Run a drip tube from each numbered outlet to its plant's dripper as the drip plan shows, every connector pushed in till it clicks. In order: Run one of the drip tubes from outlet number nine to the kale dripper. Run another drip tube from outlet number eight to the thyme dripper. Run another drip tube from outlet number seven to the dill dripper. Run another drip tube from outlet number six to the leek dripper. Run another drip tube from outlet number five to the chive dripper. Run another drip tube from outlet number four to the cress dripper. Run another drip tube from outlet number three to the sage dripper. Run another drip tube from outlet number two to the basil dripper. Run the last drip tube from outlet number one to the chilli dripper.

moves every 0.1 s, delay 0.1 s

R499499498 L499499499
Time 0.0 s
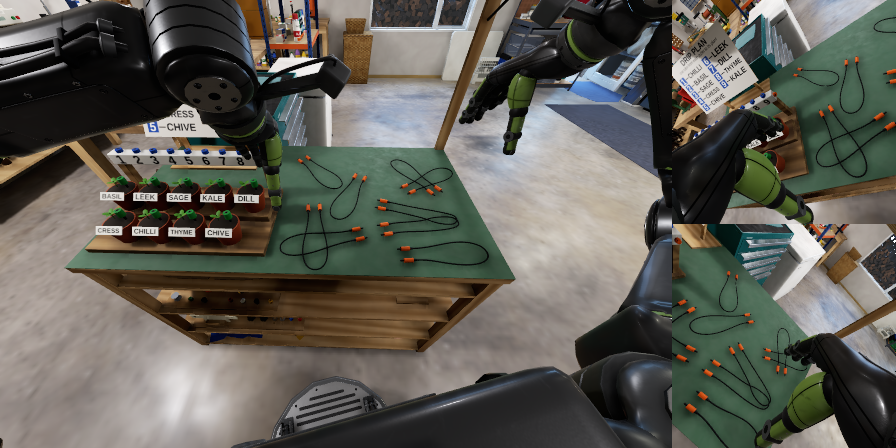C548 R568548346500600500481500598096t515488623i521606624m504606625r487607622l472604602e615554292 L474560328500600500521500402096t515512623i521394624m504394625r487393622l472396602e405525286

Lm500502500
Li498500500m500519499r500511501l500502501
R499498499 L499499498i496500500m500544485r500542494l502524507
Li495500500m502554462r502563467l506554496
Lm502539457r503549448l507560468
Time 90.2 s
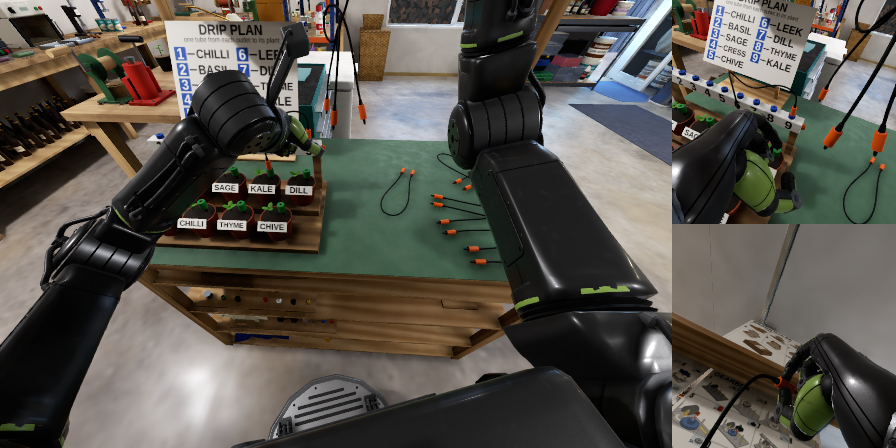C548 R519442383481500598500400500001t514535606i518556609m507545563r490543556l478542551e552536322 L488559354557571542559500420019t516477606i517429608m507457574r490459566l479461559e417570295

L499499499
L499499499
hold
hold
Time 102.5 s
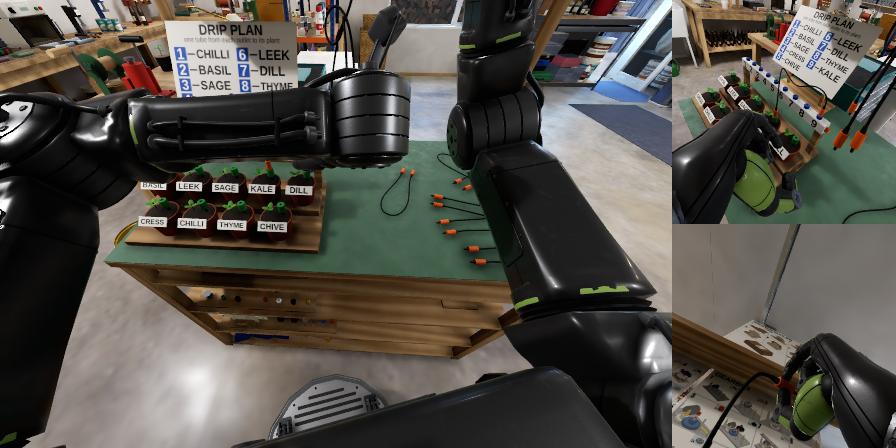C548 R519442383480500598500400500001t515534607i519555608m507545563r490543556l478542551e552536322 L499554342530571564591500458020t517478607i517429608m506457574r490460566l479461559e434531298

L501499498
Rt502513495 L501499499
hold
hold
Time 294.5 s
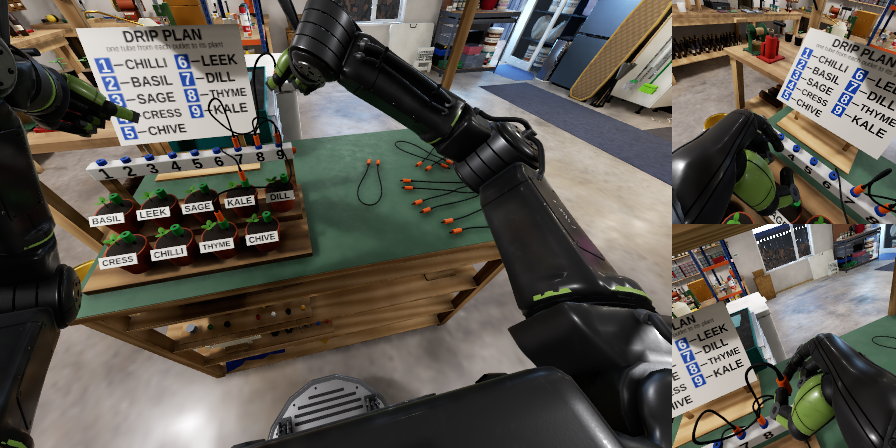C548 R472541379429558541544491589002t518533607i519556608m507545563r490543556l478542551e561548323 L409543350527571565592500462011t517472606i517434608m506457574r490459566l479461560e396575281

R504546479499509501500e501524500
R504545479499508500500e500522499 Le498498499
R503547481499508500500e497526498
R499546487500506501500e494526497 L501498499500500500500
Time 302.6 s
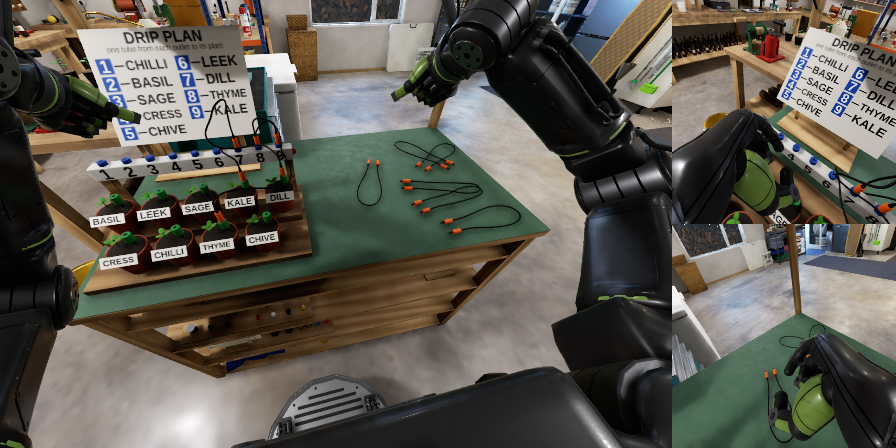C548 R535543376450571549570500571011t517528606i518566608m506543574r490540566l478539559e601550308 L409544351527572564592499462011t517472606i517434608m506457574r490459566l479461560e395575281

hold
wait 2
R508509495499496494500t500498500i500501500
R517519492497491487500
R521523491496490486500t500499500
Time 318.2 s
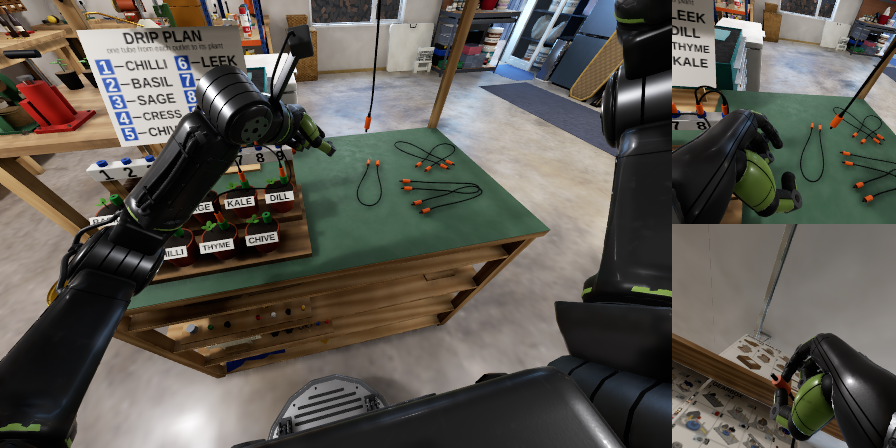C548 R511443357456500590499400500002t518533608i519554608m506545562r490543556l478542551e585522309 L496559357566571526537500407019t517477606i517429608m506457574r490459566l479461560e419574295

hold
hold
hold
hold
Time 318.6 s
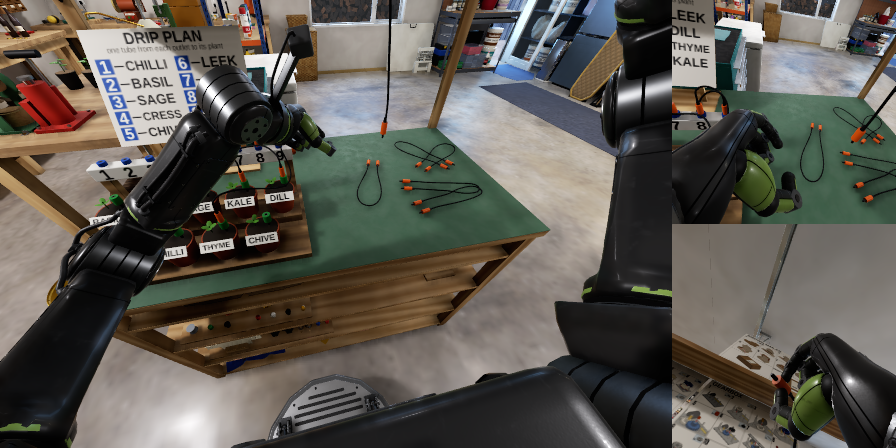C548 R511443357456500590499400500002t518533608i519554608m506545562r490543556l478542551e585522309 L496559357566571526537500407019t517477606i517429608m506457574r490459566l479461560e419574295

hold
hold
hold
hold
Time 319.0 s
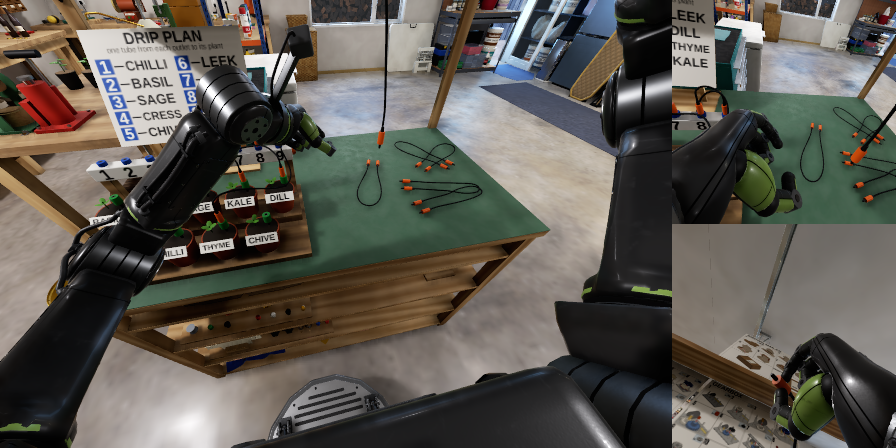C548 R511443357456500590499400500002t518533608i519554608m506545562r490543556l478542551e585522309 L496559357566571526537500407019t517477606i517429608m506457574r490459566l479461560e419574295

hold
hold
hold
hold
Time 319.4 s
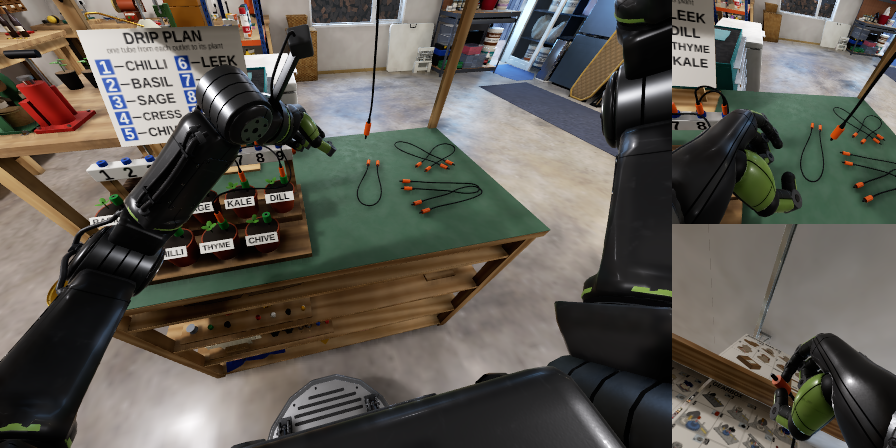C548 R511443357456500590499400500002t518533608i519554608m506545562r490543556l478542551e585522309 L496559357566571526537500407019t517477606i517429608m506457574r490459566l479461560e419574295

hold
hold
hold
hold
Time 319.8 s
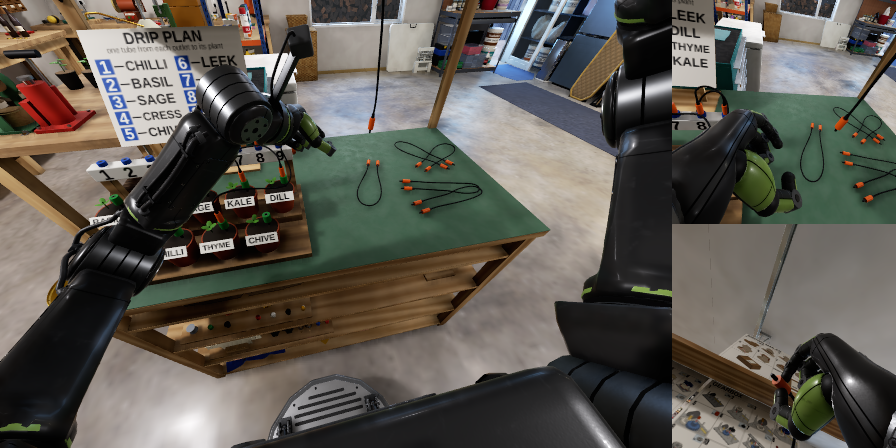C548 R511443357456500590499400500002t518533608i519554608m506545562r490543556l478542551e585522309 L496559357566571526537500407019t517477606i517429608m506457574r490459566l479461560e419574295

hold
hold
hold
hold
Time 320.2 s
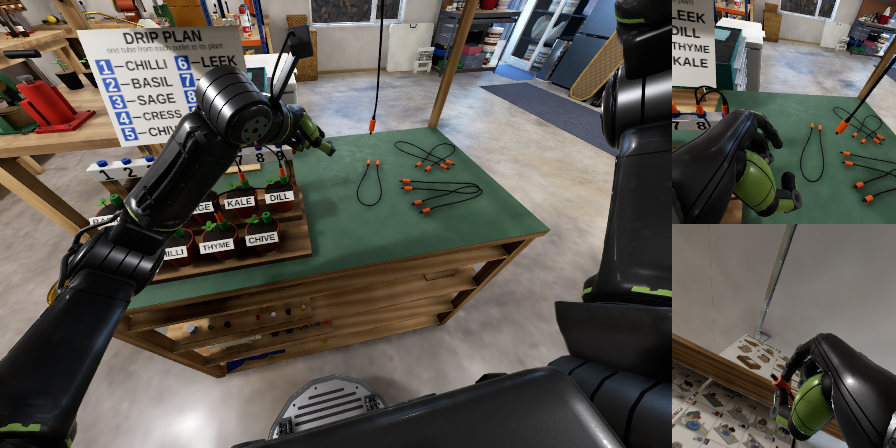C548 R511443357456500590499400500002t518533608i519554608m506545562r490543556l478542551e585522309 L496559357566571526537500407019t517477606i517429608m506457574r490459566l479461560e419574295

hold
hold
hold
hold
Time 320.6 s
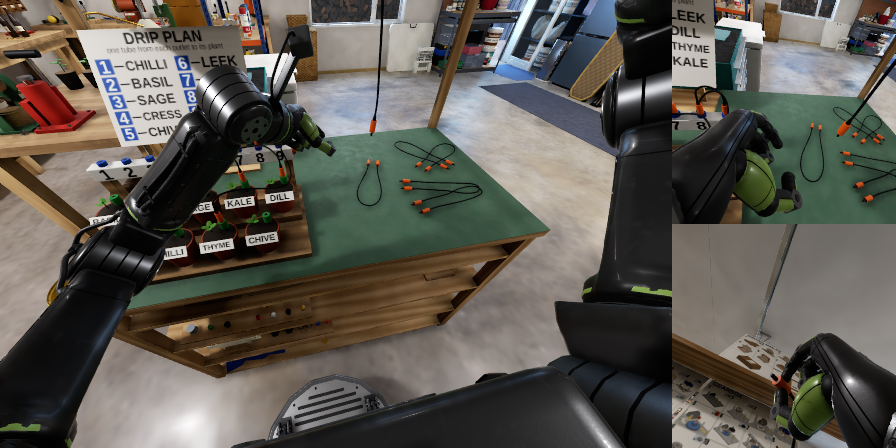C548 R511443357456500590499400500002t518533608i519554608m506545562r490543556l478542551e585522309 L496559357566571526537500407019t517477606i517429608m506457574r490459566l479461560e419574295

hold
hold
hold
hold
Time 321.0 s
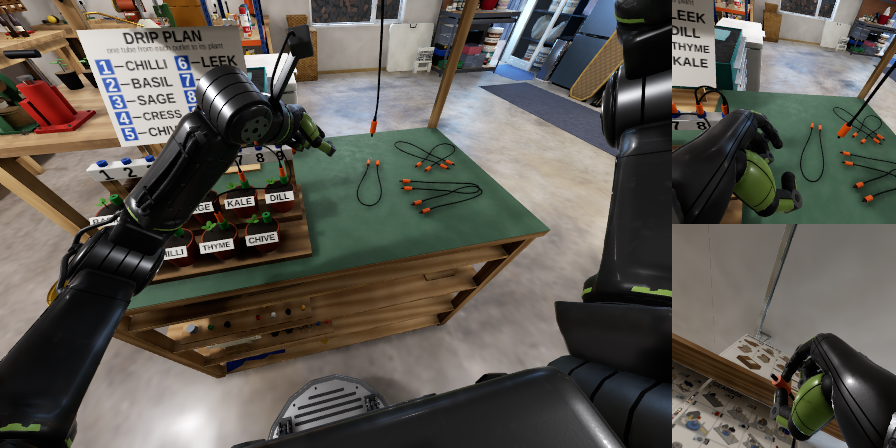C548 R511443357456500590499400500002t518533608i519554608m506545562r490543556l478542551e585522309 L496559357566571526537500407019t517477606i517429608m506457574r490459566l479461560e419574295

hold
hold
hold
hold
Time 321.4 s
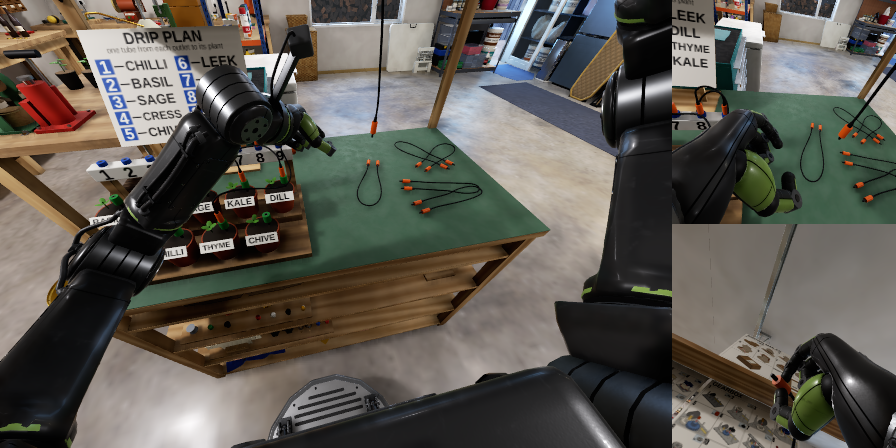C548 R511443357456500590499400500002t518533608i519554608m506545562r490543556l478542551e585522309 L496559357566571526537500407019t517477606i517429608m506457574r490459566l479461560e419574295

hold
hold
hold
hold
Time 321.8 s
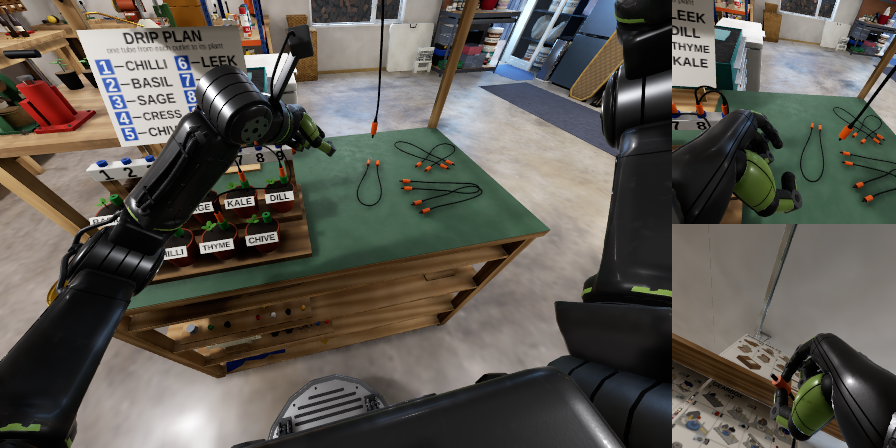C548 R511443357456500590499400500002t518533608i519554608m506545562r490543556l478542551e585522309 L496559357566571526537500407019t517477606i517429608m506457574r490459566l479461560e419574295

Rt498505497
hold
L507499505499500502500
L520500516497500504500
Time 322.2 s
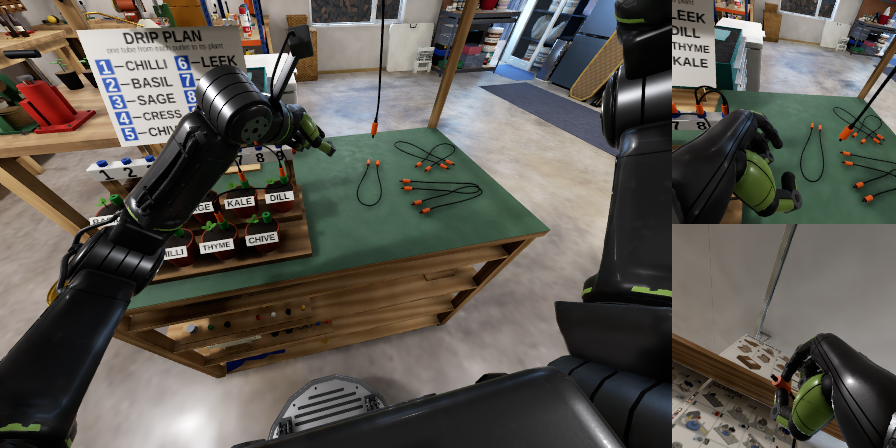C548 R511443357456500590499400500002t517533608i519554608m506545562r490543556l478542551e585522309 L496559357566571526537500407019t517477606i517429608m506457574r490459566l479461560e419574295

L528500523497500505500
L531501524497500506500
L531501523496500506500e533473510
L530501523496500505500e530465508
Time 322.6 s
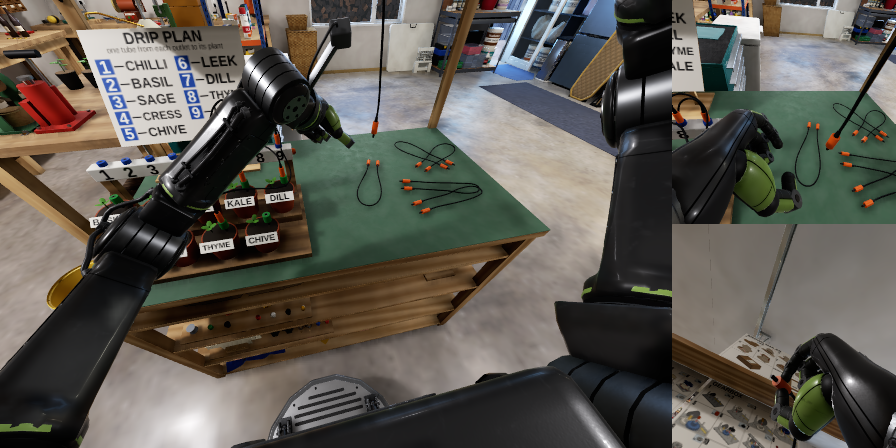C548 R511443357456500590500400500002t517533608i519554608m506545562r490543556l478542551e585522309 L507560366561576522536498407019t517477606i517429608m506457574r490459566l479461560e431567300

L520499517498500504500e521472504
L507498507
hold
hold
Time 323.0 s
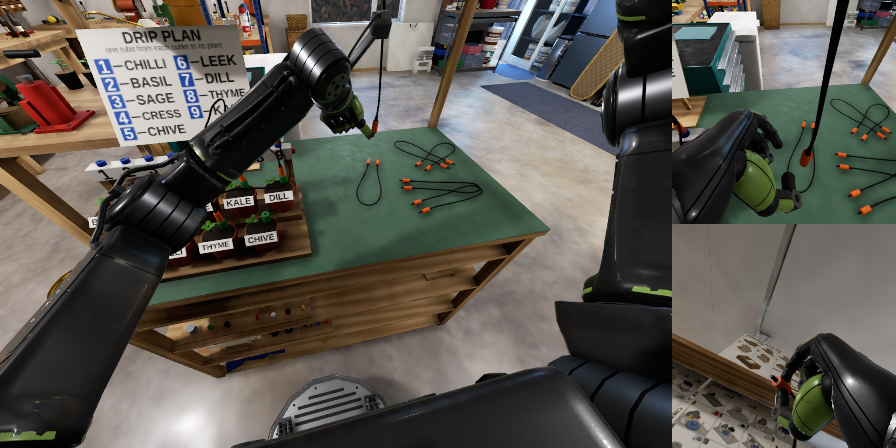C548 R511443357456500590500400500002t517533608i519554608m506545562r490543556l478542551e584521309 L515561373556581519536496407019t517477606i517429608m506457574r490459566l479461560e440555302

hold
hold
hold
L500499498
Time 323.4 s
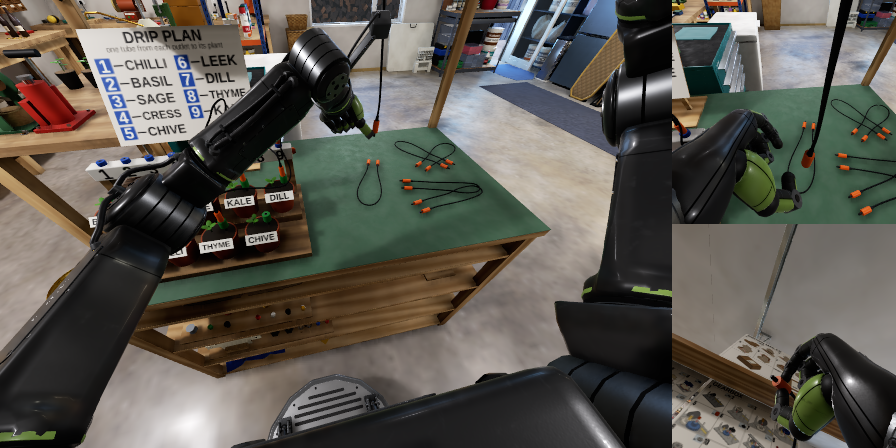C548 R511442357456500590499400500002t516533608i519554608m506545562r490543556l478542551e585521309 L516561373556581519536497407019t517477606i517429608m506457574r490459566l479461560e440556302

hold
hold
L506500499504500496500e498502500
L514501500509501493500e495503500
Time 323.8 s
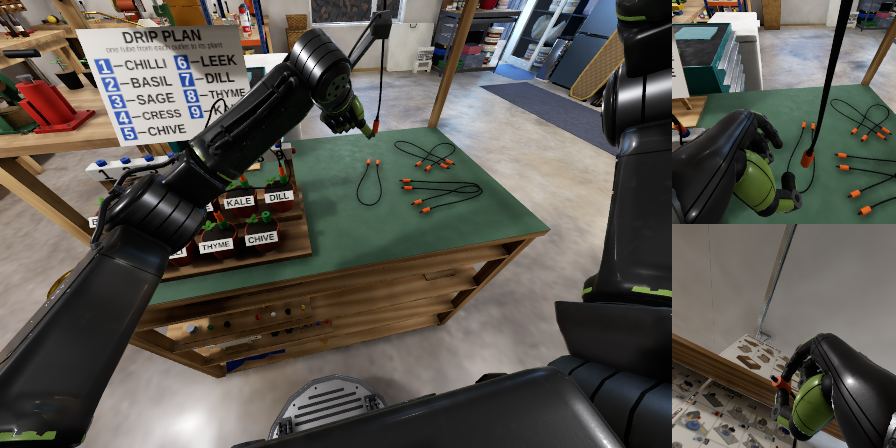C548 R511442357456500590500400500002t516533608i519554608m506545562r490543556l478542551e585521309 L516561373556581519536497407019t517477606i517429608m506457574r490459566l479461560e440556302

L516500501507501495500e499496500
L514499502e506489501
L509498502e507492501
Le503498500
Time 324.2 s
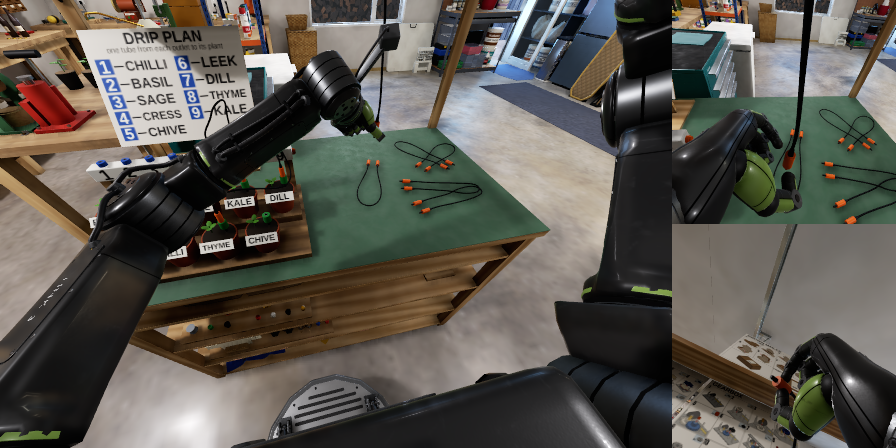C548 R511443357456500590500400500002t516533608i519554608m506545562r490543556l478542551e585522309 L523561375561575525535502407019t517477606i517429608m506457574r490459566l479461560e440554302

hold
Rt501505496i502491494
hold
hold
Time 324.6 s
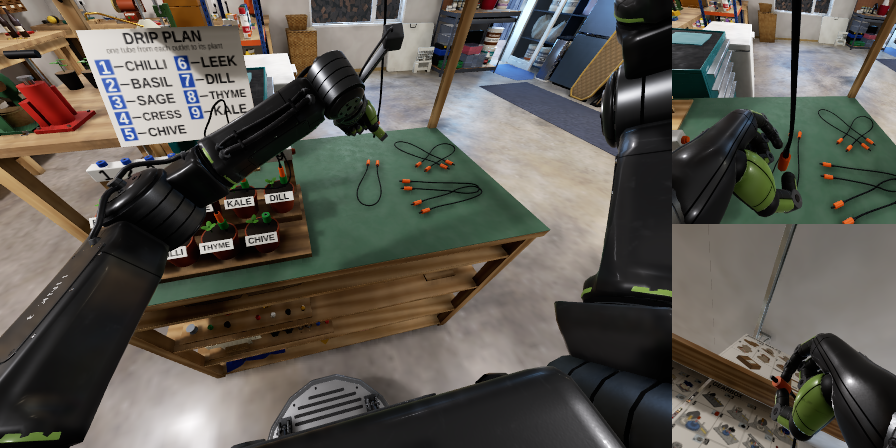C548 R510443357456500590499400500001t516533607i521554608m506545562r490543556l478542551e585522309 L523561375561575525536502407019t517477606i517429608m506457574r490459566l479461560e441554302

hold
hold
hold
hold
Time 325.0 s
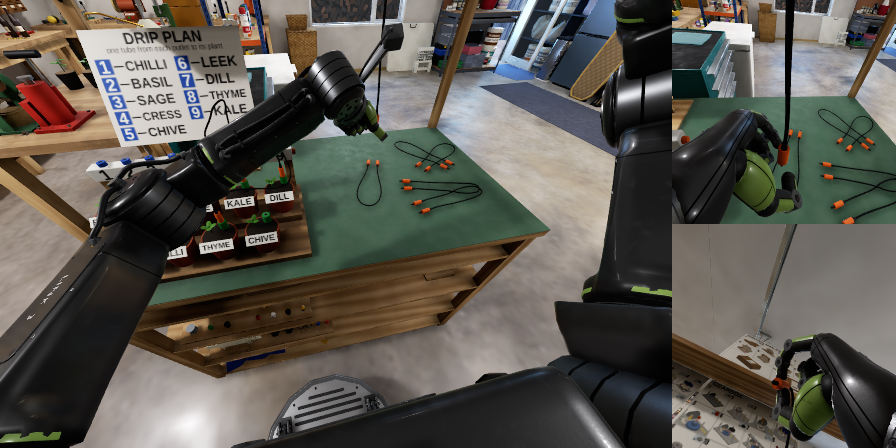C548 R511443357456500590499400500000t516534607i526553607m506545562r490543556l478542551e585522309 L523561375561575525536502407019t517477606i517429608m506457574r490459566l479461560e441554302

Rt503504497i495492495
hold
hold
hold
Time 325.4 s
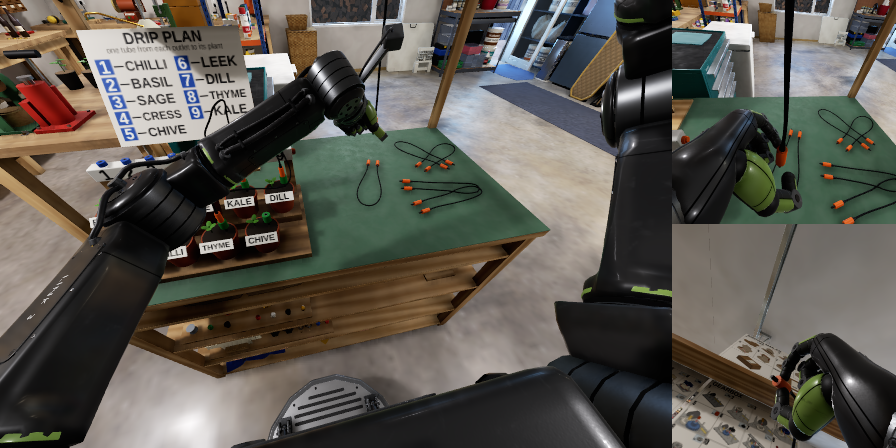C548 R511443357456500590499400500002t518533607i519555608m506545562r490543556l478542551e585522309 L523561375561575525536502407019t517477606i517429608m506457574r490459566l479461560e441554302

hold
hold
hold
hold
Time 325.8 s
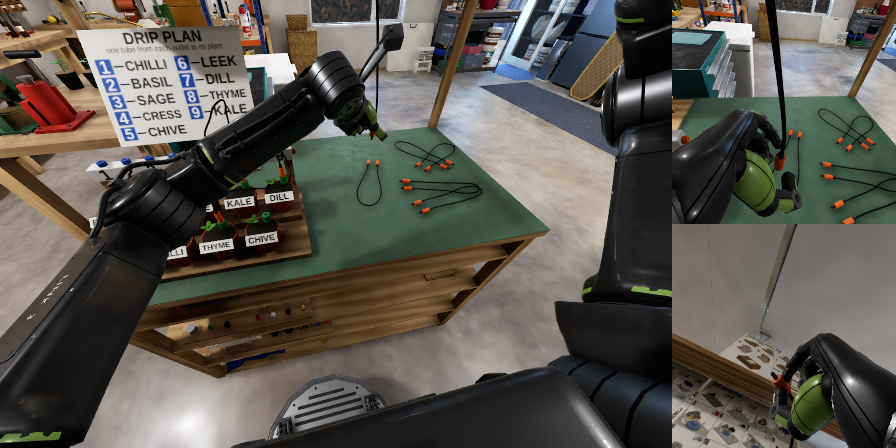C548 R511443357456500590500400500002t519533607i519555608m506545562r490543556l478542551e585522309 L523561375561575525536502407019t517477606i517429608m506457574r490459566l479461560e441554302

hold
hold
hold
hold
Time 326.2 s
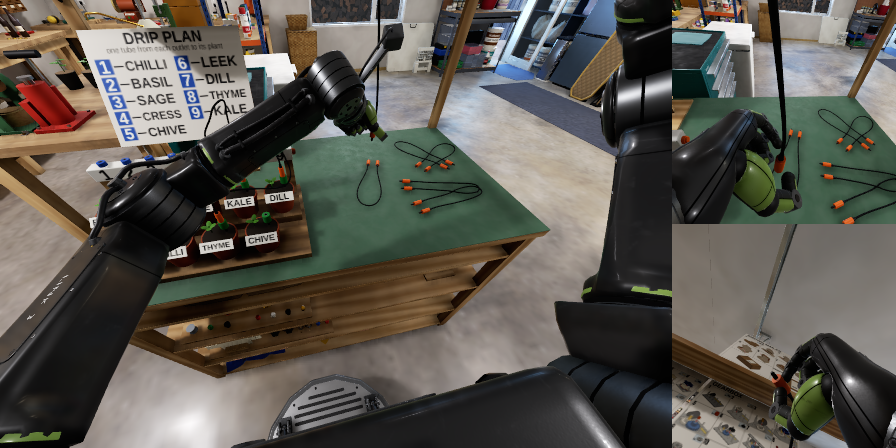C548 R511443357456500590499400500002t519533608i519555608m506545562r490543556l478542551e585522309 L523561375561575525536502407019t517477606i517429608m506457574r490459566l479461560e441554302

hold
hold
hold
hold
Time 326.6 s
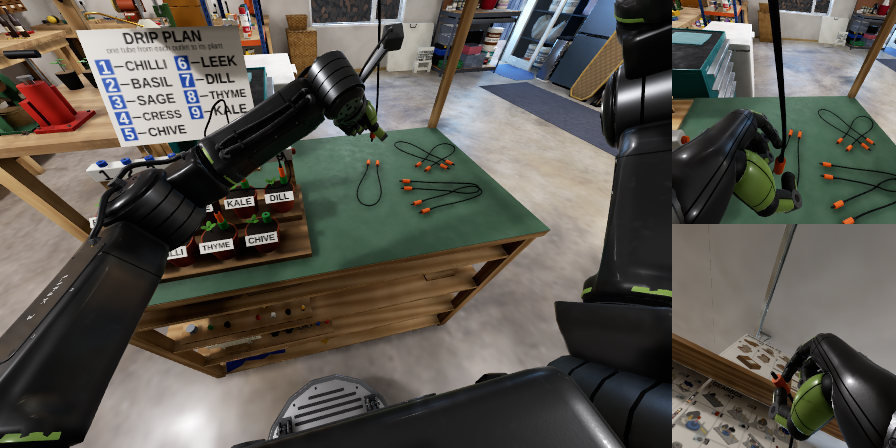C548 R511443357456500590499400500002t519533608i519555608m506545562r490543556l478542551e585522309 L523561375561575525536502407019t517477606i517429608m506457574r490459566l479461560e441554302

hold
Rt498505496
hold
L499499498t500495500i500505500
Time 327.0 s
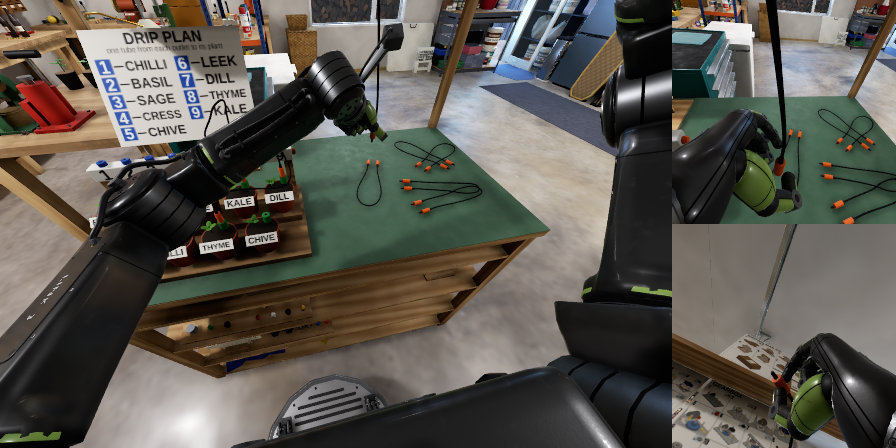C548 R511443357456500590499400500002t519533608i519555608m506545562r490543556l478542551e585522309 L523561375561575525536502407019t517477606i517429608m506457574r490459566l479461560e441554302

L498502495
L496504493i500505500e492500500
L496502495t500498500i500505500e494497499
Lt500498500i500505500
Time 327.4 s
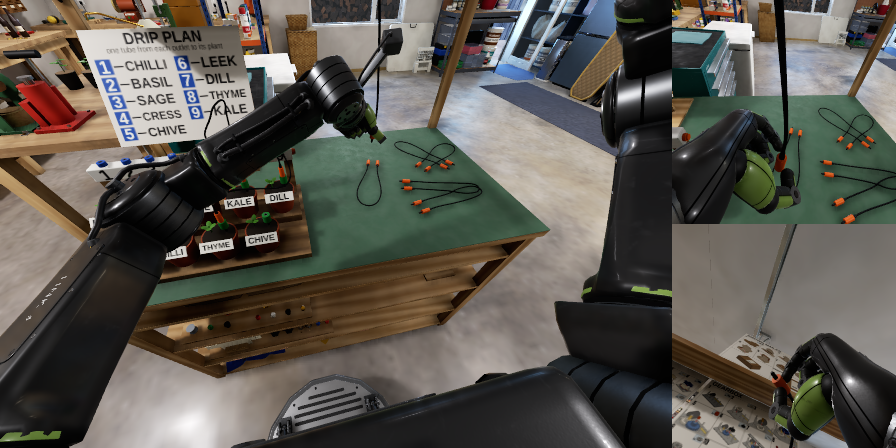C548 R510443357456500590499400500002t519532608i519555608m506545562r490543556l478542551e585522309 L523563374561575525536502407013t517473606i517434608m506457574r490459566l479461560e439554302

Lt501498500i501505500
Lt501497500i501505500
Lt500496500i501505500
Lt500496500i501505500
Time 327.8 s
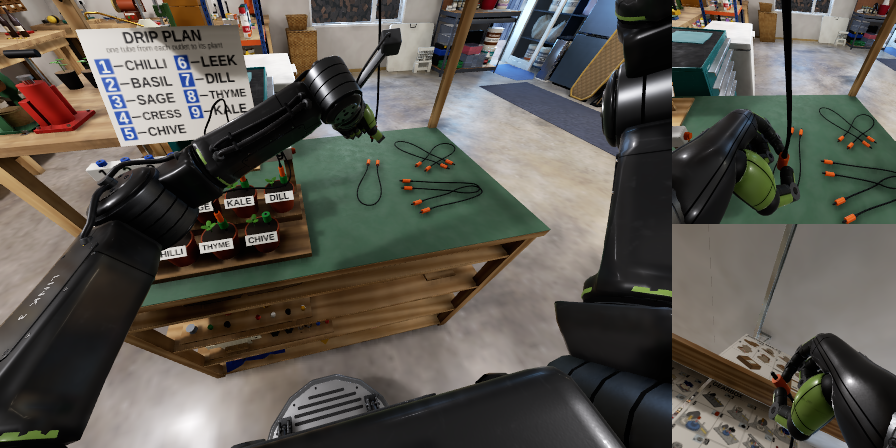C548 R511443357456500590499400500002t519532608i519555608m506545562r490543556l478542551e585521309 L522563373561575525536502407006t518470607i518440608m507457574r490459566l479461560e438553302

Lt500496500i501505500
Rt497505496 Lt500499499i500502499
Lt500497497i500504496m500500498r500500497l500500498
Lt501493496i501507495m500500497l501500497
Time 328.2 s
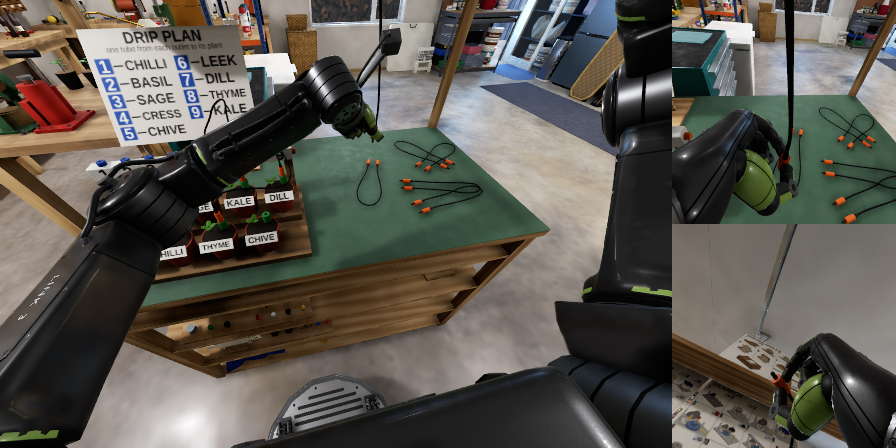C548 R511443357456500590499400500002t519532608i519555609m506545562r490543556l478542551e585521309 L522562373561575525536502407003t517468607i519444609m507457574r490459566l479461560e438553302

Lm500500497r500500497
Lt501493497i502509496m500500497r500500497l501499497
Lt500495498i501507497r500500498
Lt500498499i500502499m500500501r500500501l500500501
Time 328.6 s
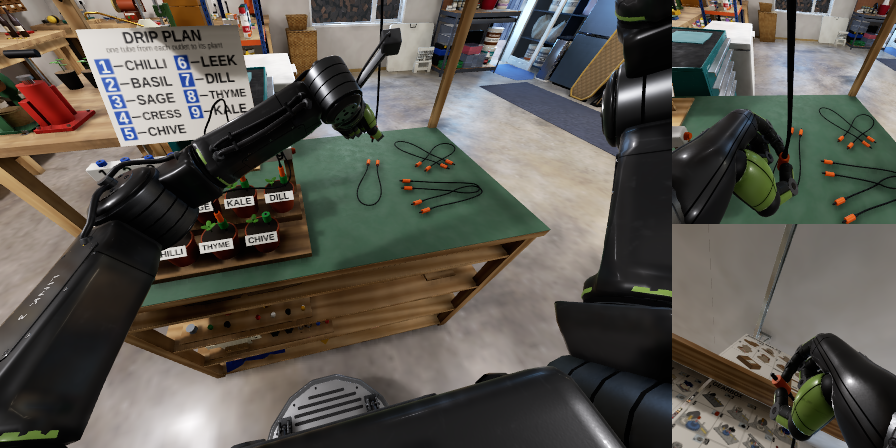C548 R511443357456500590500400500002t518533607i519555609m506545562r490543556l478542551e585521309 L522562373561575525536502407002t518467606i519444608m507457570r490460562l479460556e438553302

Lt500501500i500499500
Lt500504500i500497500
Ri503489493 Lt500506501i499496499
hold
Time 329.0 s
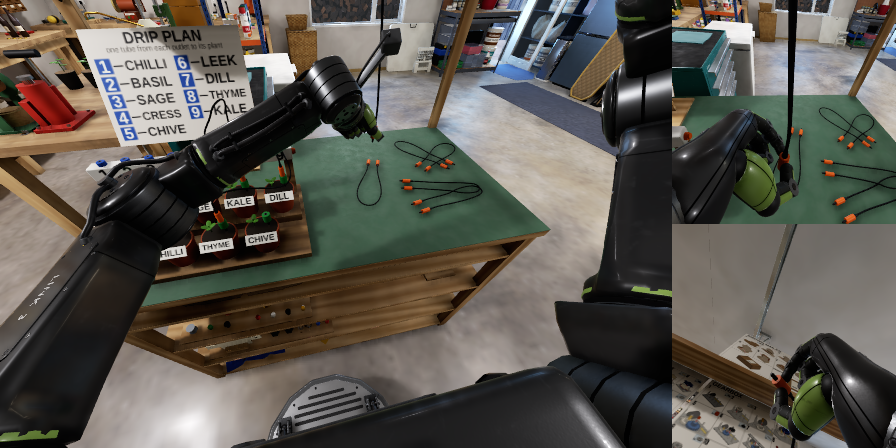C548 R511443357456500590500400500002t518533607i519555609m506545562r490543556l478542551e585521309 L522562373561575525536502407004t518468607i519442609m507457571r490460563l479461557e438553302

Lt500500499i499496500m500500501r500500501l500500501
Lm500500502r500500502l500500502
Li500498500m500500502
Lt499499500m500500502
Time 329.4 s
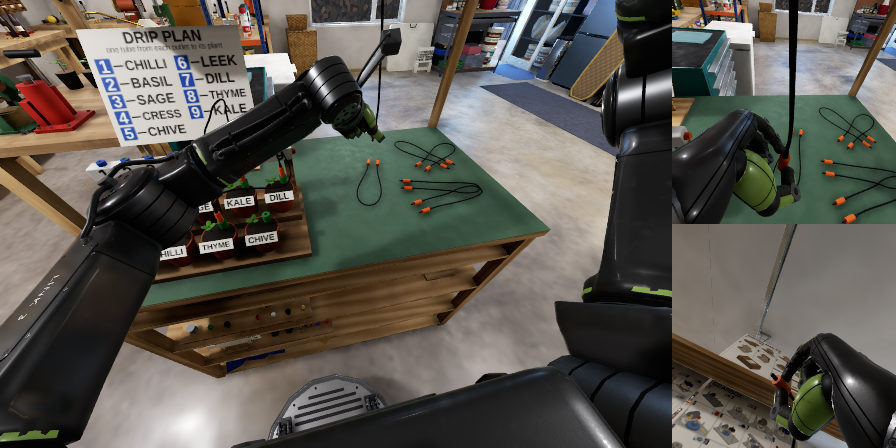C548 R511443357456500590499400500002t518533608i519555609m506545562r490543556l478542551e585521309 L522562373561575525536502407009t518471606i518437608m507457573r490460565l479461559e438553302

L498499498r500500501e498494500
hold
hold
hold
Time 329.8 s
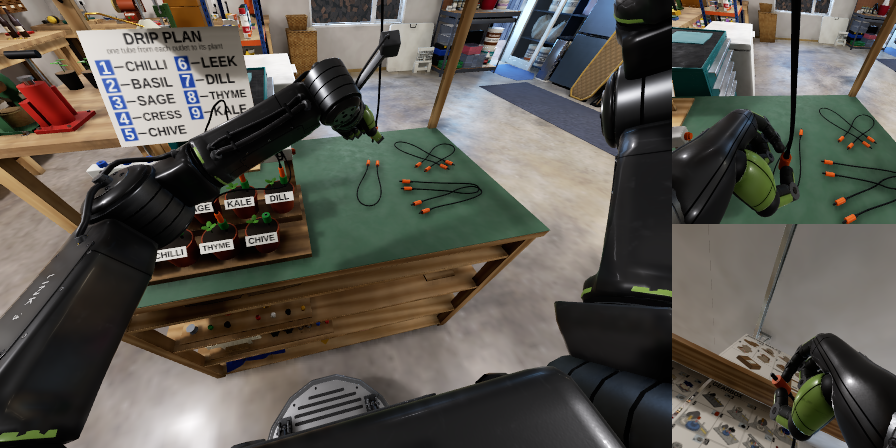C548 R511443357456500590500400500002t518533608i519555609m506545562r490543556l478542551e585522309 L522563373561575525536502407009t517470606i518436608m507457574r490460566l479461559e437552302

hold
hold
Lt500495500i500505500
hold
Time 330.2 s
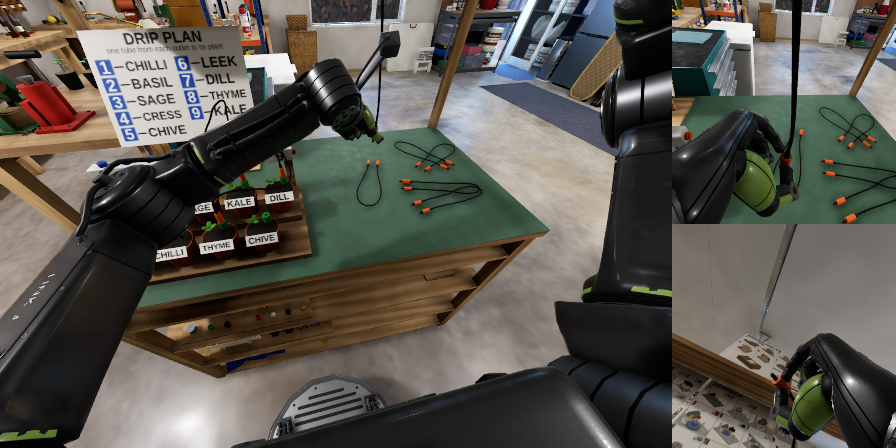C548 R511443357456500590500400500002t518533608i519555609m506545562r490543556l478542551e585522309 L522563373561575525536502407008t517470606i518436608m507457574r490460566l479461559e437552302

Li500505500
Lt500498500i501505500
Lt500502499i500502499
Lt501500498i501503497m500500499r500500499l500500499
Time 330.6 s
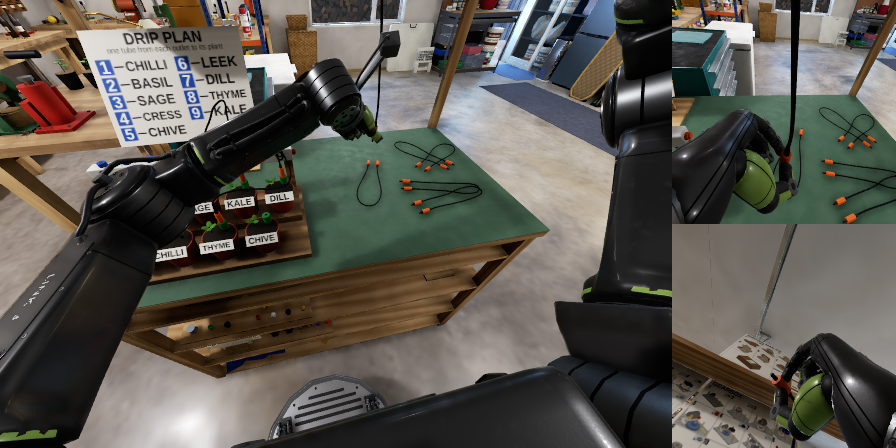C548 R511443357456500590500400500002t518533608i519555609m506545562r490543556l478542551e585522309 L522563373561575525536502407002t517466607i518441609m507457574r490460566l479461559e437552302

Lt501496497i501505496m500500497r500500497l501500497
Lt501494497
Lt500493498i501506498m500500497r500500497l501499497
Lm500500497r500500497
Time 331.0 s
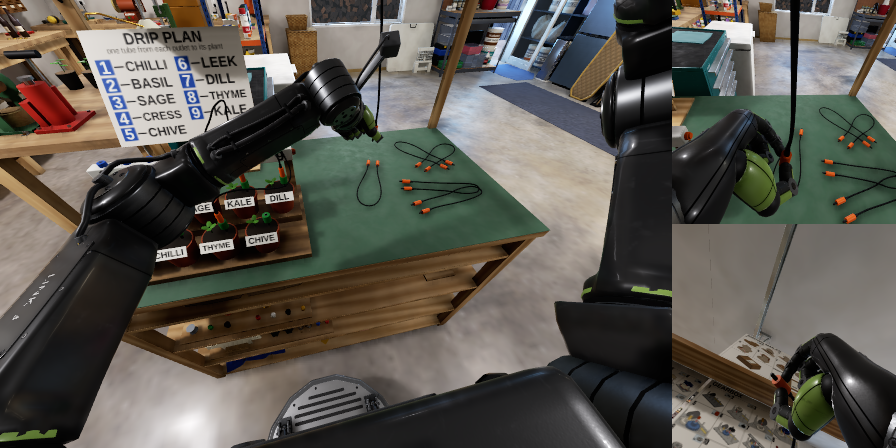C548 R511443357456500590499400500002t518533608i519555609m506545562r490543556l478542551e585522309 L522563373561575525536502407002t518466606i519442607m507457572r490460563l479461557e437552302

Lt500493497i501507497m500500497l500500498
Lt501492496i502508496m500500497r500500497l500500498
Lm500500497l500500498
Li501508496m500500497r500499497l500499498
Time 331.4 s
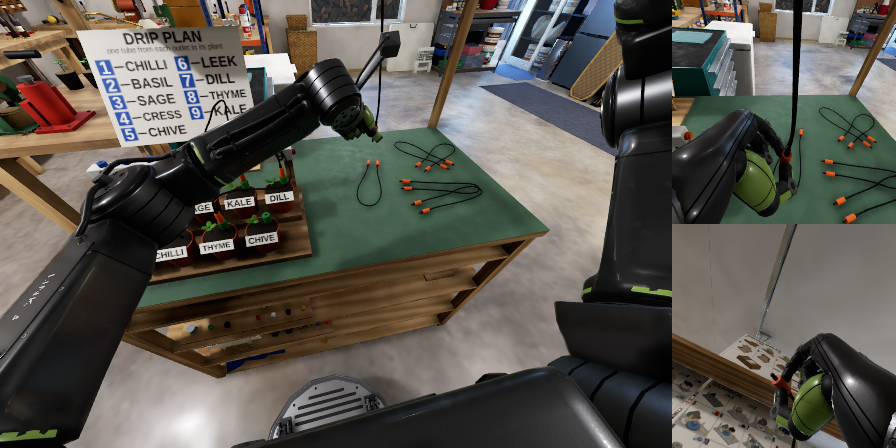C548 R511443357456500590499400500002t518533608i519555609m506545562r490543556l478542551e585522309 L522563373561575525536502407001t518466606i519443608m507457568r490460560l479460554e437552302

Lm500500497l500499498
hold
Lm500499498r500499498l500499499
Lt500494497i501506497m500499499r500499499
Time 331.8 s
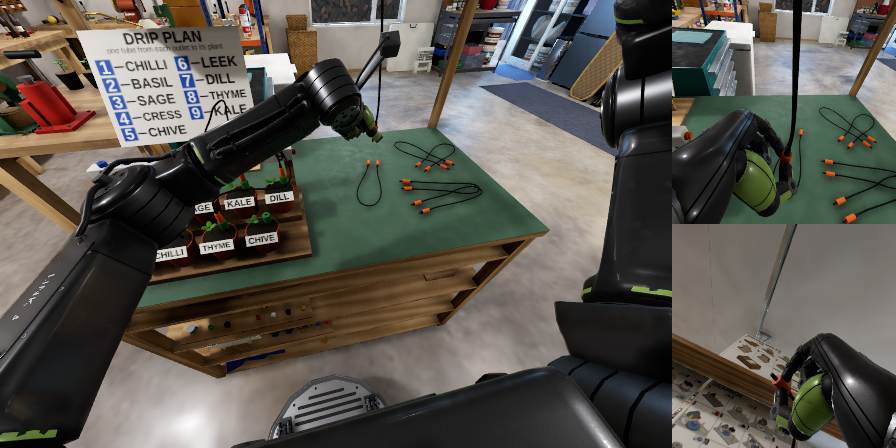C548 R511443357456500590499400500002t518533608i519555609m506545562r490543556l478542551e585522309 L522563373561575525536502407001t518466606i518443608m507457564r490459557l478459551e437552302

Lt500498499i500502499m500500501
Lt500501500i500499500r500501501l500501501
Lt500504500i499497500
Lt500506500i499495500
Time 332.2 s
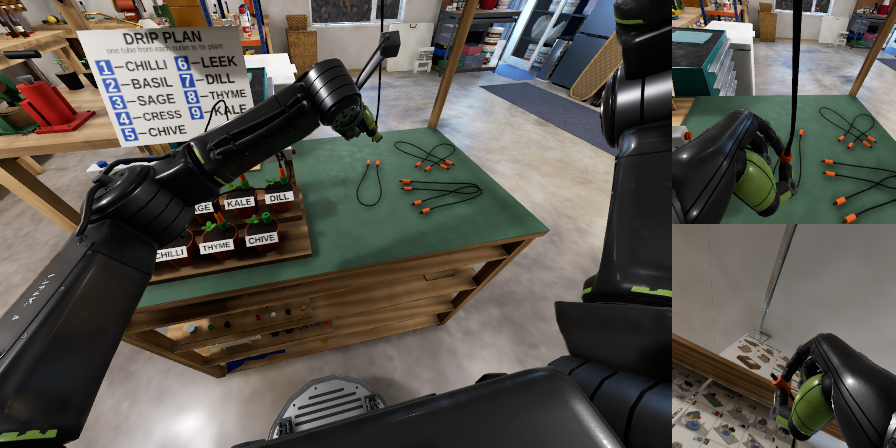C548 R511443357456500590499400500002t518533608i519555609m506545562r490543556l478542551e585522309 L522563373561575525536502407003t517467606i518442608m507456564r490459557l478459552e437552302

Lt500504500
Lt500501500i499496499m500501504r500500503l501501503
Lt500499500i500498499m500500506r500501504
Lm500500506
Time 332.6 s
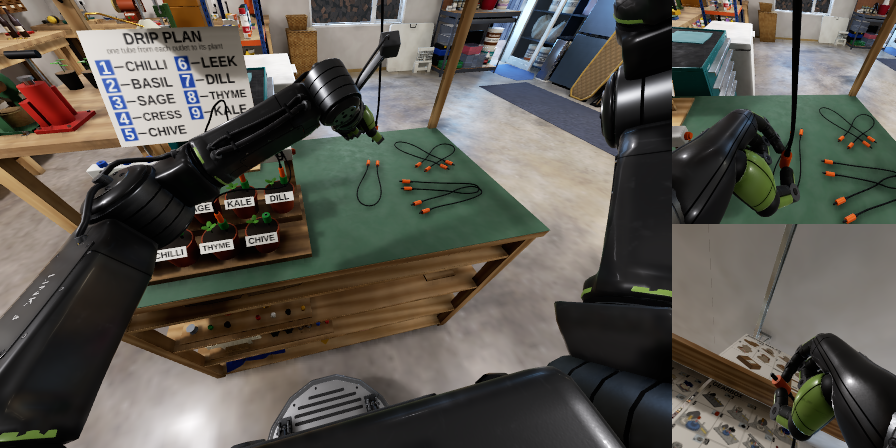C548 R511443357456500590499400500002t518533608i519555609m506545562r490543556l478542551e585522309 L522563373561575525536502407009t517471606i518436608m507457568r490460560l479460554e437552302

L500498499m500499505r500500505l500500502
Le501495500
Lm499500502l500500502
Lr500500502
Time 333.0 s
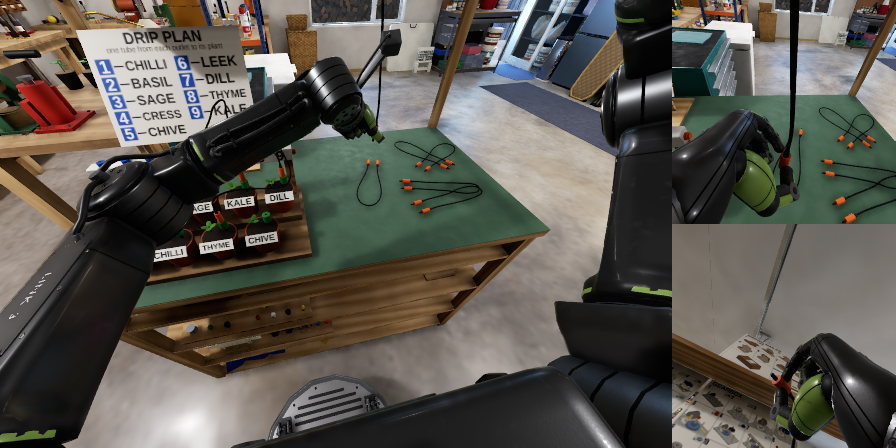C548 R511443357456500590500400500002t518533608i519555609m506545562r490543556l478542551e585521309 L522563373561575525536502407009t517470606i518436607m507456573r490460565l478460556e437551302

Lm500500501l500500502
hold
Lt500495500i500505500l500501502
hold
Li500505500
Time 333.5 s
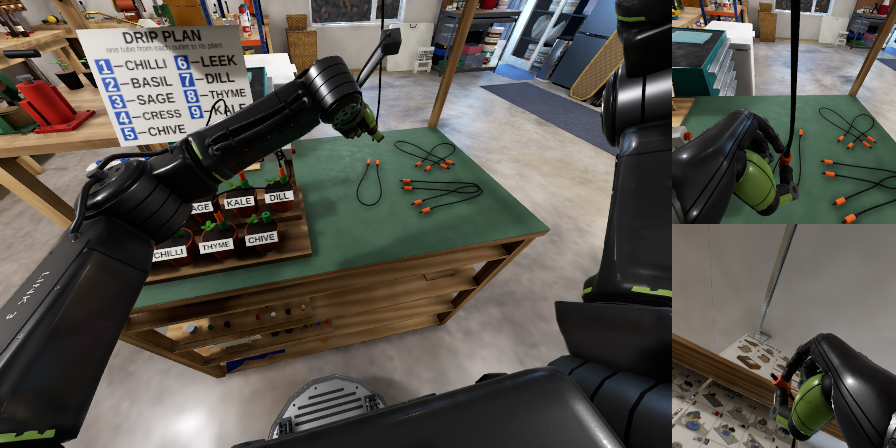C548 R511443357456500590499400500002t518533608i519555609m506545562r490543556l478542551e585521309 L522562373561575525536502407006t517468606i518438608m507457574r490460566l478461559e437550302

Li501505500
Li500502500
Lt500501499i500502499r500500499
Lt501498497i501503497m500500497r500500497l501499498
